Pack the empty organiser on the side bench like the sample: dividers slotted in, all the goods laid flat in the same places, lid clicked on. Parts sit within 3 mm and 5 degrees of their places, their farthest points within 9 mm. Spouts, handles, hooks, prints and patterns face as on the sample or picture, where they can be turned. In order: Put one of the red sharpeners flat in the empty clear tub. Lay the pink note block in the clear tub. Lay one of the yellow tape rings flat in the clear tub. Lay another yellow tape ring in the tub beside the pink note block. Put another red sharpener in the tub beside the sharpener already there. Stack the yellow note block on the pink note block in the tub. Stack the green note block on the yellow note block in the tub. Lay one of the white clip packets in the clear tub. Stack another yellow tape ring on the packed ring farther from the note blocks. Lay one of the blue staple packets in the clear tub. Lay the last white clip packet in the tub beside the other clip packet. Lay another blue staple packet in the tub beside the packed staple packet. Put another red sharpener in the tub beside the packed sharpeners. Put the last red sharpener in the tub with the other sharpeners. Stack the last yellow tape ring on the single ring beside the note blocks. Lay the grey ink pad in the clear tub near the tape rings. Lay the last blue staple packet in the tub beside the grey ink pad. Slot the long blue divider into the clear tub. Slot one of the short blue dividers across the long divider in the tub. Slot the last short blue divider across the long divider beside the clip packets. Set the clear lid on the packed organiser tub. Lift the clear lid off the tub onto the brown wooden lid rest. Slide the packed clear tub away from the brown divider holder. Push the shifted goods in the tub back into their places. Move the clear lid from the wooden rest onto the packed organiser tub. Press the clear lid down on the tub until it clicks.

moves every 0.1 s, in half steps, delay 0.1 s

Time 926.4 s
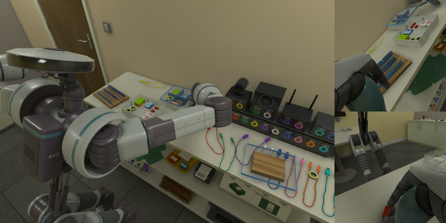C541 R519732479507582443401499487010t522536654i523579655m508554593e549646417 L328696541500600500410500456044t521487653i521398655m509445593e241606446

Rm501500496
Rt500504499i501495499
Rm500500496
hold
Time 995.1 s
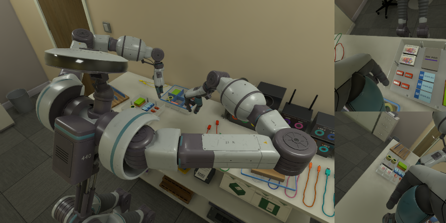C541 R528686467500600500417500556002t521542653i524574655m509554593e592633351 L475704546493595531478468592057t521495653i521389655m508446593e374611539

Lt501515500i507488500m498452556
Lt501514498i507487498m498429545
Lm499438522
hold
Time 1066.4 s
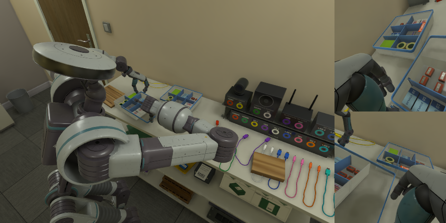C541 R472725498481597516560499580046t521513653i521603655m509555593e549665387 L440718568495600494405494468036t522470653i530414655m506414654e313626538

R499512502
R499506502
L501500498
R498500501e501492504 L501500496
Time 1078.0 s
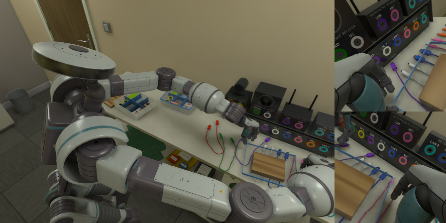C541 R652722385486599507537499593045t522513653i521603655m509555593e551652315 L606721443506599489416499446033t521467653i529415654m506414654e491660508

hold
hold
R500500500 L491482510
L474464523502498501500t500502500i500499500m500498500
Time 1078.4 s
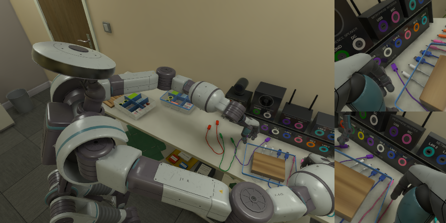C541 R652720385485599507537499593045t522513653i521603655m509555593e551651315 L605719443505599489416498446036t521470653i529414654m506413654e491659508

L445468550502496501500t500506500i500495500m500495500e463482560
L417488573502496501500t500509500i500492500m500492500e441490582
L406498588503496503500t500511500i500489500m500490500e426494592
L403500590503494503500t500512500i500489500m500489500e420494589
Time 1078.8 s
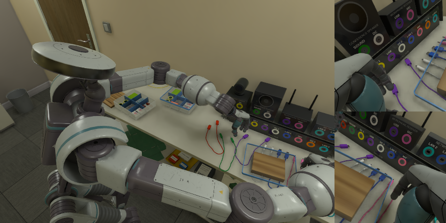C541 R652720385485599507537499593045t522513653i521603655m509555593e551651315 L592714454506599491417500444048t521476653i529408655m506407654e483656520

L402500587503494503500t500512500i500489500m500489500e418494582
L402500587503494505500t500512500i500489500m500489500e413492578
L402500587503494505500t500510500i500491500m500491500e411492573
R500500500 L402500587505494506500t500506500e408488568
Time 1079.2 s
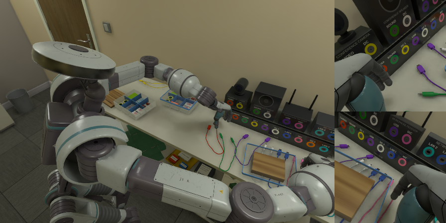C541 R652720385485599507537499593045t522513653i521603655m509555593e551651315 L571714473505600493420500440076t521491653i530394655m505394654e465655539

L402500587505494506500e400488566
L402498587503494503500e396488560
L400500586503494505500e391488556
L402500587503496505500e389486547
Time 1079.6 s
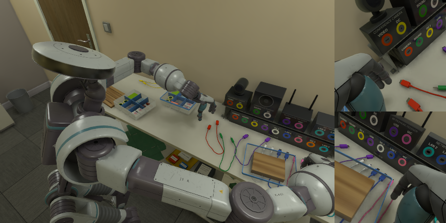C541 R652720385485599507537499593045t522513653i521603655m509555593e551651315 L550714492504600496423500436084t521495653i530390655m505390654e444652553

L402498587503496503500e382482543
L399500584503494503500e380484536
L398500580503494503500e375484531
L397498575501494502500e371482523
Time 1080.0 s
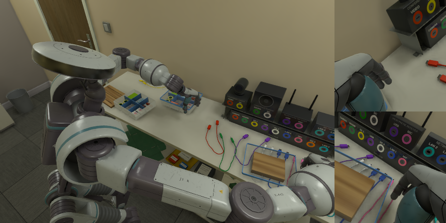C541 R652720385485599507537499593045t522513653i521603655m509555593e551651315 L528713510503600498425501433084t521495653i530390655m505390654e418649562

L394500572499494502500e366482515
L391500567499494502500e362480508
L388498564500494500500e356478498
L386498559498494499500e351474488
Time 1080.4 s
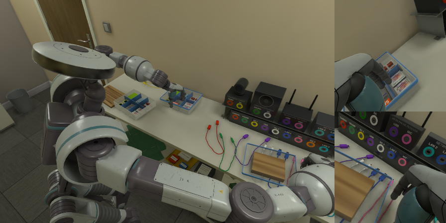C541 R652720385485599507537499593045t522513653i521603655m509555593e551651315 L505713525502600499428501430084t521495653i530390655m505390654e389645566

L382498556498494499500
L382498551498494499500
L382498550496494499500
L382498551497494497500
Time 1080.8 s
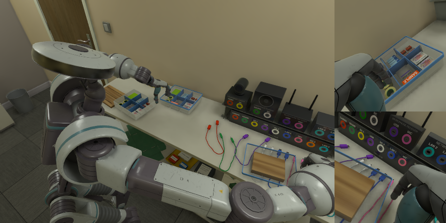C541 R652720385485599507537499593045t522513653i521603655m509555593e551651315 L480712537504600498431501427084t521495653i530390655m505390654e356639561

L380500551497494497500
L380498549497496497500e356460416
L380498551496494499500e367464409
L382498551497494497500
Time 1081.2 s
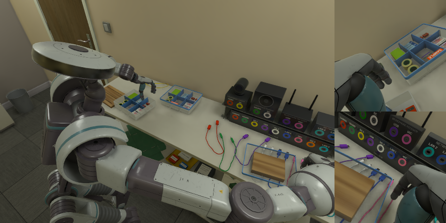C541 R652720385485599507537499593045t522513653i521603655m509555593e551651315 L454712548506600496434501425084t521495653i530390655m505390654e324630546

L382500551497494497500
L380502551497494497500
L382498551497494497500e422454399
L385498548497494497500e437452405
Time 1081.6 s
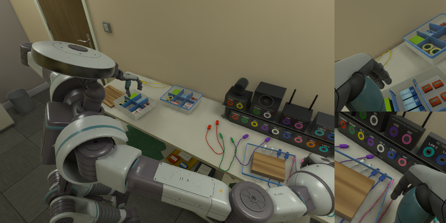C541 R652720385485599507537499593045t522513653i521603655m509555593e551650315 L427712559509599494437501422084t521495653i530390655m505390654e301621525

L394498545e457450422
R502498501 L410498539498496499500e474452442
L437500529498496499500
L463500518
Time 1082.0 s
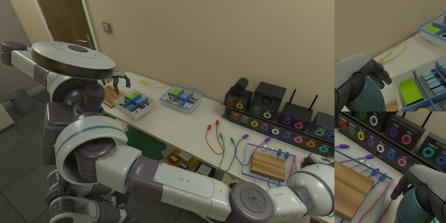C541 R652720385486599507537499593045t522513653i521603655m509555593e551650315 L406711568511599493440501420084t521495653i530390655m505390654e290610507

L483500507
hold
hold
hold
hold
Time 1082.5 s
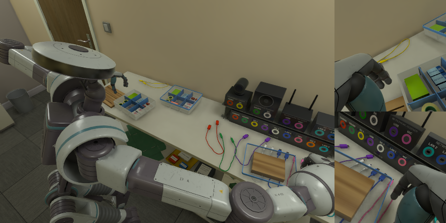C541 R652720385485599507537499593045t522513653i521603655m509555593e551651315 L403711569511599493440501420084t521495653i530390655m505390654e290607505

hold
L501502498
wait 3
L500486500
L500472500
